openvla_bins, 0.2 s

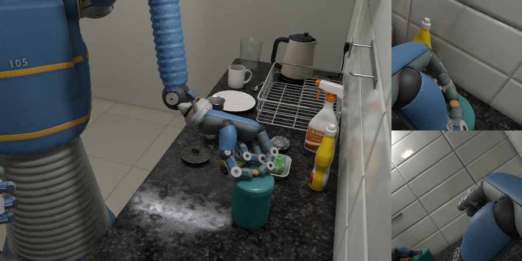R -419 109 789, 83 -6 55, 55 13 -83, 154, tips 26 -17 196, 37 167 199, 7 168 200, -22 168 194. L 162 123 995, 28 92 -26, -93 18 -33, 4, tips 31 -53 176, 32 -93 178, 11 -72 101, -18 -69 90. Camera 780, 2 -85 -53

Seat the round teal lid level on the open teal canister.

128 128 128 128 128 128 255 128 128 128 128 128 128 128 128 128 128 128 128 128 128 128 128 128 128 11 127 136 130 127 120 131 128 128 128 128 128 128
